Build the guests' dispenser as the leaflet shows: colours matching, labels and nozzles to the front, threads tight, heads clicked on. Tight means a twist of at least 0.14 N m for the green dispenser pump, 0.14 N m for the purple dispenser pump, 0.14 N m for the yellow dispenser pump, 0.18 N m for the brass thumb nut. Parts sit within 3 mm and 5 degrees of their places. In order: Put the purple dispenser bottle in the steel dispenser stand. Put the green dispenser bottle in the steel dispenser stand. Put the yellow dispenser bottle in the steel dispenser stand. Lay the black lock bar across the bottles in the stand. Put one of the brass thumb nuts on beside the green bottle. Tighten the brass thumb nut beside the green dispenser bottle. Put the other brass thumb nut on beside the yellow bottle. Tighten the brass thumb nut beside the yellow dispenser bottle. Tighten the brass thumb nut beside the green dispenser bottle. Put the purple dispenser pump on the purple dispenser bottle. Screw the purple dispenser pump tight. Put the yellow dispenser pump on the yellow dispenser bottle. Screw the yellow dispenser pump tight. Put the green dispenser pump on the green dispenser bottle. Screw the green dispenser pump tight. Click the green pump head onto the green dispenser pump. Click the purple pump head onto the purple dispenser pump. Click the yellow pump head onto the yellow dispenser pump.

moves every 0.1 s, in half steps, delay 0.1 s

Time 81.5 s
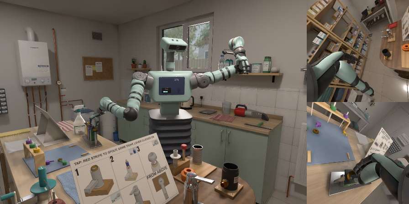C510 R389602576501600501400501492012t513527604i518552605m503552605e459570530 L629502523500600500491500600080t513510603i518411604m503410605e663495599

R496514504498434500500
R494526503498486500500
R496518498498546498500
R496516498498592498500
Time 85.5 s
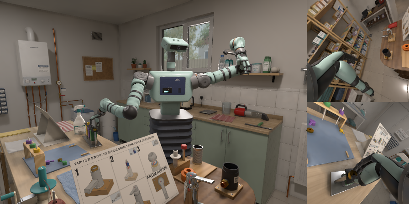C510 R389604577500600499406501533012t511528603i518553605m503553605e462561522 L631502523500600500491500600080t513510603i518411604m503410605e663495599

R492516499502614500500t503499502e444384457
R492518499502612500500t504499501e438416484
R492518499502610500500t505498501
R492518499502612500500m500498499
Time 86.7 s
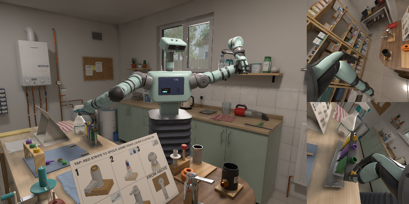C510 R388602576501600499482501598013t516525606i518551605m504551605e449533512 L629502523500600500491500600080t513510603i518411604m503410605e663495599

R498496504500386502500
R496498502500386502500e543606548
R496500502498384500500
R496500502498382500500
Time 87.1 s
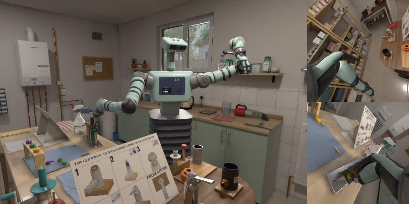C510 R390602576501600501413500550012t513527605i518552605m503552605e464555518 L630502523500600500491500600080t513510603i518411604m503410605e663495599

R498500502498388502500
R496512502498428500500
R492526503496480500500e497530530
R494520501496540498500e539514504
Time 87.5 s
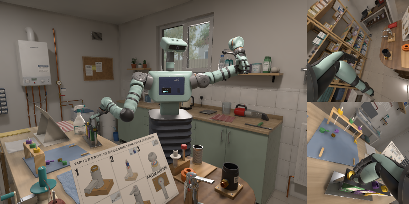C510 R389603576500600502403500477012t513527605i518552605m503552605e457568529 L629502523500600500491500600080t513510603i518411604m503410605e663495599

R496518496498590498500e555478466
R494518497500610500500
R492518497500614500500
R492516497502616500500i500499500
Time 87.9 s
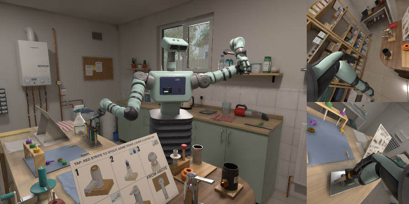C510 R389604577500600499405500531012t511528604i518553606m503552605e464563524 L631502523500600500491500600080t513510603i518411604m503410605e663495599

R492516499502616500500m500500501e451392453
R492518499502614500500t504498501i500498500m500499501e438414478
R492518497502614500500e432442499
R492516499502616500500t506498501i500498499e421464518
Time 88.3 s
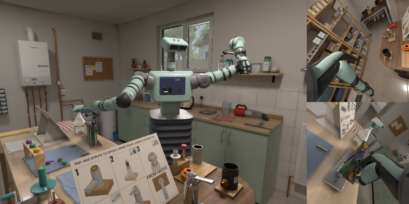C510 R389604577500600499463501593012t509528604i518552606m503552605e453540513 L630502523500600500491500600080t513510603i518411604m503410605e663495599

R492514499502610500500m501499500
R494500499502572500500t507497501
R496486498500522500500
R498486500500462500500
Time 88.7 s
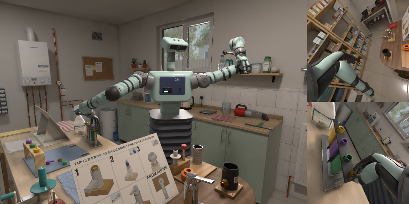C510 R389604577500600500535500594012t513527604i518552605m504553606e438532517 L630502523500600500491500600080t513510603i518411604m503410605e663495599

R502490500500412502500t499500500i500501500m500497499
R506492499500390502500t497501500
R508492501500386502500t496501500e581548488
R506496503500386502500e575578509
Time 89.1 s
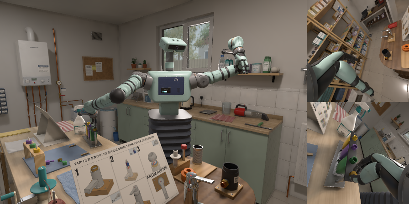C510 R388602576501600499482501598013t515526605i518551605m504552605e450535512 L629502523500600500491500600080t513510603i518411604m503410605e663495599

R500498504500386502500m500501500
R494498503500386500500e539606548
R494498503498384500500
R496500502496384500500
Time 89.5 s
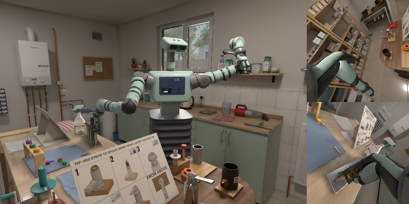C510 R389602576501600501413500550013t512526605i518552605m504552605e464555518 L630502523500600500491500600080t513510603i518411604m503410605e663495599

R498500502498390502500
R498512502498428502500
R494526501498478500500e495526527
R494520499496540498500e530502495
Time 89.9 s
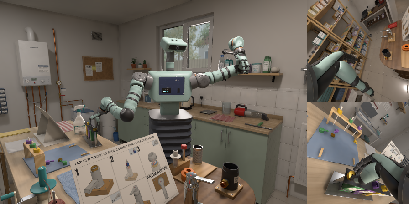C510 R389603576499600501403500478013t512526605i518552605m504552605e457568529 L629502523500600500491500600080t513510603i518411604m503410605e663495599

R496518498496590498500t500501500
R494518499500610498500e543446448
R492516497502614498500m500499500e516424440
R490516497502616500500t503498501e480402440
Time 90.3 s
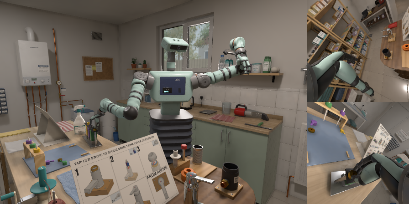C510 R389604577501600499405501531012t511528604i518553605m504553606e463562523 L631502523500600500491500600080t513510603i518411604m503410605e663495599

R492516499502616500500i500499501e451394453
R492516499502614500500e437412476
R492516499502614500500t505498502e432440499
R492516499502616500500t506498502m500498499e421464518
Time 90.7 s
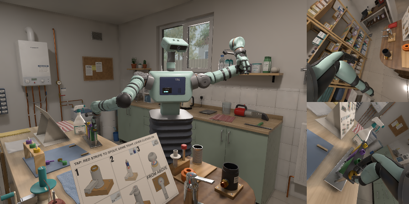C510 R389604577501600499463501593012t510528604i518552606m504553606e453540513 L630502523500600500491500600080t513510603i518411604m503410605e663495599

R492516499502610500500t507497502i499499500m500497499
R492516499504570500500t508497502
R490516499502528500500t508496501i499499499
hold
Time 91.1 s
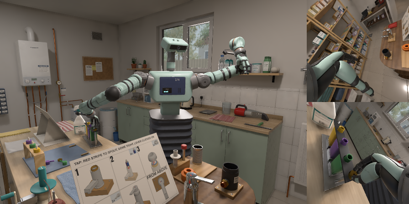C510 R389604577500600500534500594012t510529604i517552606m503553606e438533517 L630502523500600500491500600080t513510603i518411604m503410605e663495599

Rt509495501m500496498
Ri500498499
Ri501498500m500496499
Rt508495502m501496499
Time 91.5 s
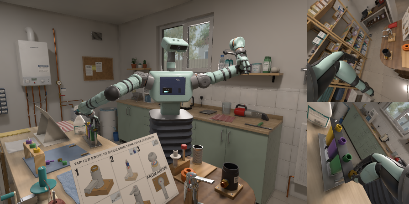C510 R389604577500600500537500593012t512528604i517553605m503553605e437532517 L631502523500600500491500600080t513510603i518411604m503410605e663495599

R490512499t508494502i501497500m501495499
R494500501
R496486500502492500500m501495498
R496486500502454500500
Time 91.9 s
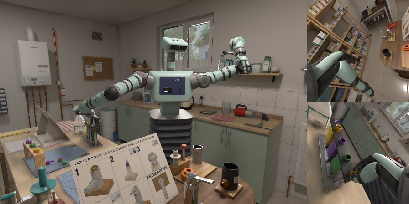C510 R389603577500600499536500593014t517525605i518551605m503553606e437532517 L630502523500600500491500600080t513510603i518411604m503410605e663495599

R498490500500414500500t497501499i500500499
R504494498500394502500t494503499i500501500m500502500
R506494499500390502500m499503501
R506494503500392500500t496502499m499503501
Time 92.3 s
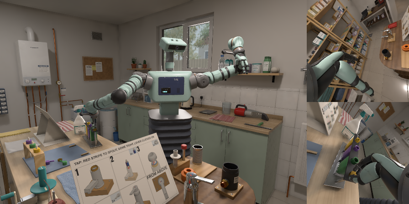C510 R388603576501600499472501596012t515525605i518551605m504549604e450536512 L629502523500600500491500600080t513510603i518411604m503410605e663495599

R503496506500392500500i499501500e556582519
R496498504500390502500t499501500
R494500503498390502500
R496500500498388500500
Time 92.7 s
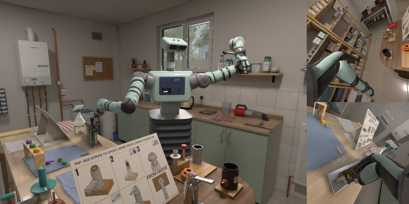C510 R389602576501600501410500544012t513526604i517552605m503551605e462551516 L630502523500600500491500600080t513510603i518411604m503410605e663495599

R498500500498396500500
R496514502498436502500
R492526503496486500500e503534530
R494520501496544498500e534510501
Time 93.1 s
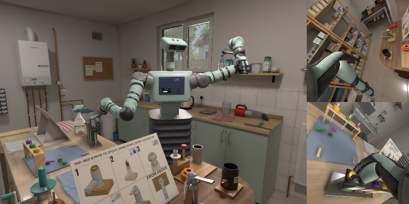C510 R389603576499600501401499487013t512526605i517552605m503551605e458566527 L629502523500600500491500600080t513510603i518411604m503410605e663495599

R494522499498588498500
R492518497500606500500
R492518497500610500500i501500500
R492518499500610500500t503499501e463392447
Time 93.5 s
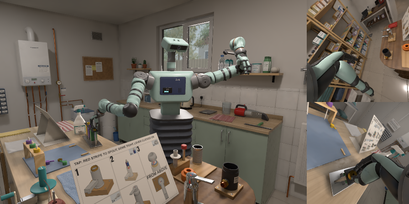C510 R389604577500600499413500550012t510528604i517552605m503552605e463559521 L631502523500600500491500600080t513510603i518411604m503410605e663495599

R492518499502610498500t504499501e442396465
R492518497502610500500t505499501i500499500m501500500e437422488
R490518497502608500500t506498501e436460508
R490516499502610500500t507498501e428478523
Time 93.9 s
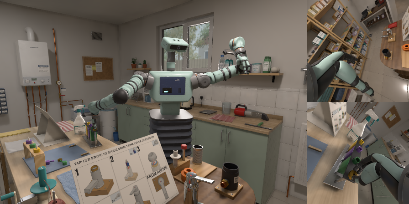C510 R389604577500600499478501598012t509528604i518552605m503553605e450536513 L630502523500600500491500600080t513510603i518411604m503410605e663495599

R490514499502604502500t508497502m501498501e425478529
R494500501502564500500t508497502
R496486500502514500500t509497502
R498486500500458500500t506497501
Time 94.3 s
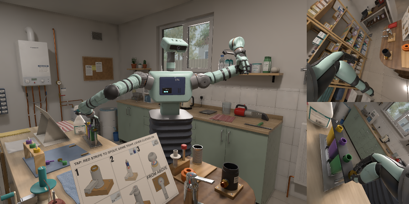C510 R388603577500600500534500594014t516526605i518552605m504554607e437530516 L629502523500600500491500600080t513510603i518411604m503410605e663495599

R502492498500414500500t498500500m500497499
R506494499500396502500t495501499m499500499
R508492501500392502500i500501500e571538487
R506494503500392500500e572570501
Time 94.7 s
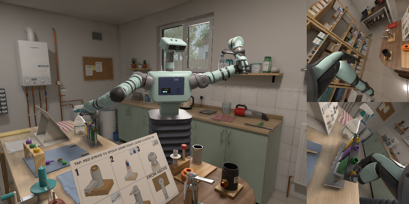C510 R389603576501600499473501596013t515526605i518551605m504551605e448533512 L629502523500600500491500600080t513510603i518411604m503410605e663495599

R500498504500390500500
R494500503500390502500
R494498503498390502500
R496498502498388500500
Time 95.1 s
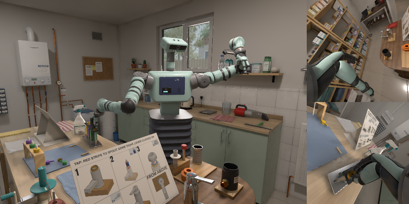C510 R389602576501600501410500545013t513526604i518552605m503552605e462551516 L630502523500600500491500600080t513510603i518411604m503410605e663495599

R498500502498396500500
R496514502498436500500
R492528501498484500500e507538531
R494520501496544498500e538514502
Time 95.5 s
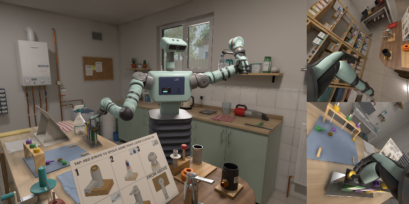C510 R388603577500600501401500487014t513526605i518552605m503552605e458565527 L629502523500600500491500600080t513510603i518411604m503410605e663495599

R496522498496588498500t500502500e543472466
R492520497500606500500
R490518497502610500500
R492518499502610500500i499499500
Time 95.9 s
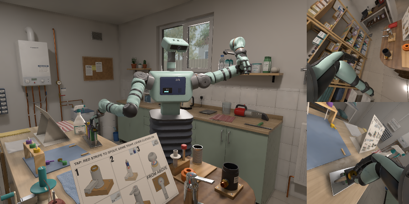C510 R389604577500600499413501549012t510527604i518552605m503552605e462559521 L631502523500600500491500600080t513510603i518411604m503410605e663495599

R492518499502610500500t504499501e442394465
R492518499502610500500e439426490
R492518499502610500500t506499502e436460508
R492516499502610500500t507498502m501498500
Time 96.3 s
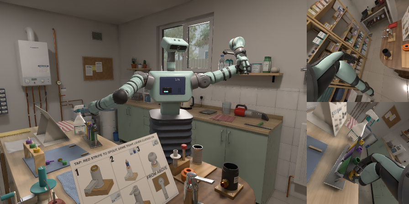C510 R389604577500600499479501598012t509528603i517553605m503553605e450536513 L630502523500600500491500600080t513510603i518411604m503410605e663495599

R492514501502602500500e432490529
R494500501502564500500t507497502e462500520
R498486500502516500500t508497502i500498500m500497500
R500486500502462500500t506497501i501498500m500496499
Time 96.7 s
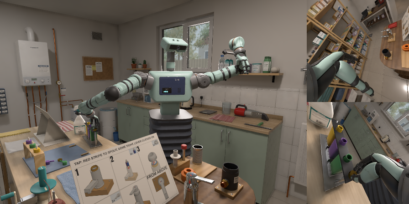C510 R389604577500600499536500593013t514527605i517552605m504554606e438533517 L629502523500600500491500600080t513510603i518411604m503410605e663495599

R502492500500420500500t499500500i501500500
R504494500500402500500t496501499m500500499
R506494499500398502500i500501500
R504494502500398502500t497501499m500502500e566548498
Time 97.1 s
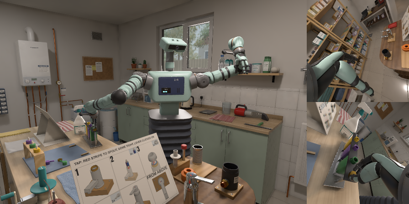C510 R388603576501600499476501597012t515526605i518551605m504550605e450536513 L629502523500600500491500600080t513510603i518411604m503410605e663495599

R500496504500398500500
R498500504500396500500
R496500502498396500500e529598547
R496498500498396500500
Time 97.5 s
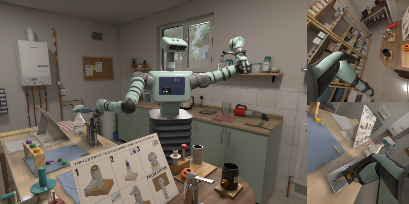C510 R389602576501600500415500552012t513527605i518552605m504552605e462551516 L630502523500600500491500600080t513510603i518411604m503410605e663495599

R498500502498404500500
R496514502498440500500
R492528501498486500500
R494522501498540500500
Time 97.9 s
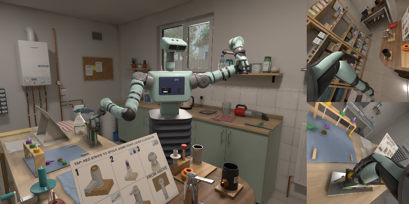C510 R388604576500600501400500499013t513526605i518552605m504552605e461566526 L630502523500600500491500600080t513510603i518411604m503410605e663495599

R494522501498582498500
R492520499498600498500
R490518499500604500500t502499501
R492518497502604500500m500499500e462400458
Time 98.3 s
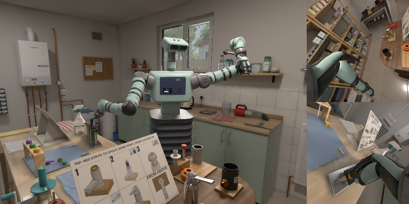C510 R389604577500600499424501565012t510527604i518551605m504552605e459549515 L630502523500600500491500600080t513510603i518411604m503410605e663495599

R492518497502602498500t504499501e454424478
R492518499500602500500t505498501e446454499
R492518501502602500500t507498501m500498500
R492516499502604500500
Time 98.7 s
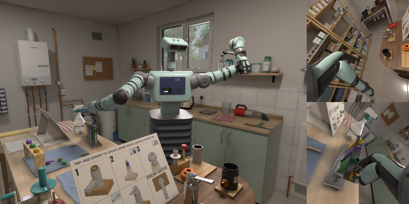C510 R389604577500600499482501598012t509528604i518551605m504553605e450537513 L630502523500600500491500600080t513510603i518411604m503410605e663495599

R492516499502598500500t508498502m500497500
R490516499502560500500t508497502
R490516499502522500500t509496502
Ri499500500m500496499
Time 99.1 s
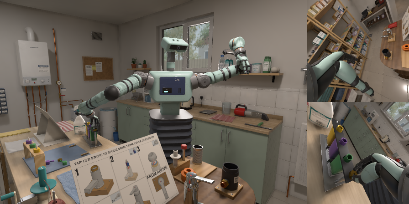C510 R389604577500600500537500593011t510529604i518552605m503554606e437532517 L630502523500600500491500600080t513510603i518411604m503410605e663495599

Rt510495502
Rt510495501m500495498
Rt511494501
R492514501
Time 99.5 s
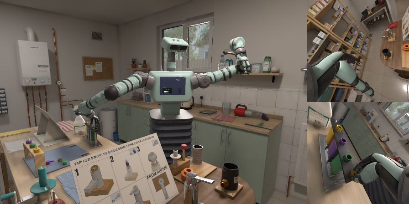C510 R389604577500600500537500593012t511529604i517552605m503553606e436532517 L631502523500600500491500600080t513510603i518411604m503410605e663495599

R494500501m501495498
R498486500500494500500t511494502
R498486500500458500500t504497501i501500500m501495498
R500490500500422500500t495502500
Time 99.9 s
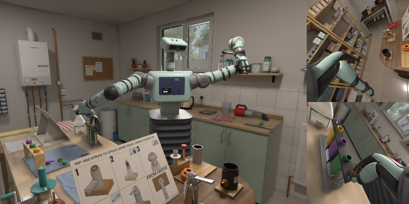C510 R388603577500600499531501595016t521523605i517552605m503551605e438531516 L629502523500600500491500600080t513510603i518411604m503410605e663495599

R506494497500406500500t492504499m500501501e568514475
R506494499500404502500m500503501
R504496504502404502500t496502499
R502498504502404500500e555564507
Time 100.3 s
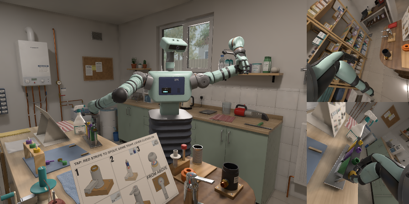C510 R389602576500600499461501592013t514526605i518552605m504550605e451534512 L630502523500600500491500600080t513510603i518411604m503410605e663495599

R498498504500402500500
R494502503498408500500
R490516501498442502500
R490530499498488500500
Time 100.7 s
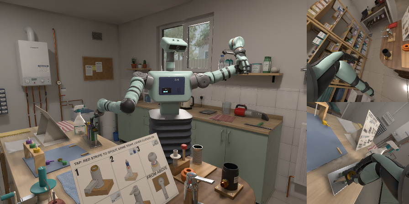C510 R389603577500600501412500547013t513527604i518552605m504551605e461551516 L629502523500600500491500600080t513510603i518411604m503410605e663495599

R494524501498546498500
R496522500498590498500t501502500m500502502e452406464
R494522499500602498500t501502501e433392474
R489522495500600498500i500499500m499503503e433420494
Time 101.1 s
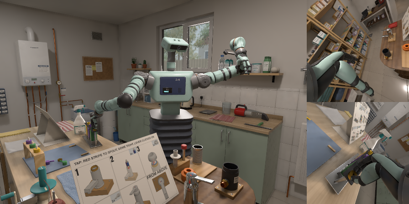C510 R389604577500600500439500579012t511527604i518552605m504550603e456543513 L631502523499600500491500600080t513510603i518411604m503410605e663495599

R487522495498604500500t504501501m499504503e449476511
R490522497500608500500t506500501m499504504e452506521
R494520499502578500500t509499501i499500500
R494520497502534500500t511499501m499505505
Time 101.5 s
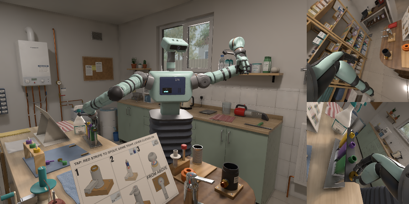C510 R388604577500600500510500600011t505528604i518552605m503550603e443532514 L630502524500600500491500600080t513510603i518411604m503410605e663495599

R493520495t513500501
Rt515500501m499506505
Rt513499501i501501500m499507505
R498508496t512492500i501507500m499514505
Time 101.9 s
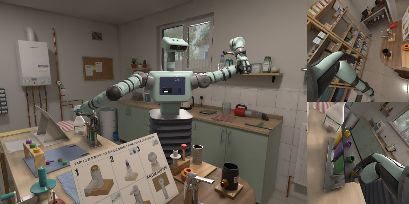C510 R388604577500600501517499599011t511527604i517552605m503551604e440532515 L630502523500600500491500600080t513510603i518411604m503410605e663495599

R504492498t510488500i500509500m499518504
R506488499498480500500t500490500i500508500m500520503
R504490502500450500500t493495500m500511500
R504496502500434500500t492499500m501497498
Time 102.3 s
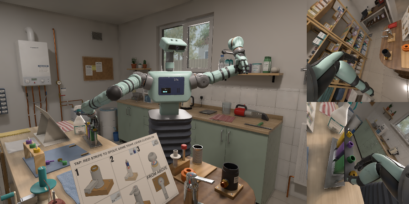C510 R388603576500600500505500600034t520517605i518560605m503568608e443531514 L628502523500600500491500600080t513510603i518411604m503410605e663495599

R506502501498432500500m500493498
R504506504500452500500m500493498e530526497
R500512504502480500500
R496516502
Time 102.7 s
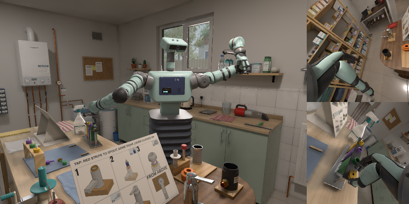C510 R389604577500600500465500594032t513517605i518561605m503562606e451535512 L630502523500600500491500600080t513510603i518411604m503410605e663495599

R496516502
R498510500
hold
hold
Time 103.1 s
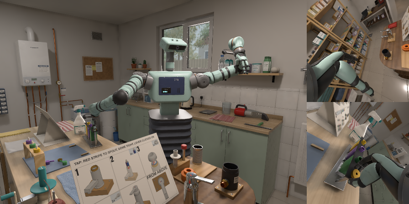C510 R389607577500600500464500593032t513517605i518561605m503561605e452537512 L629502523500600500491500600080t513510603i518411604m503410605e663495599

hold
hold
hold
R498496502
hold
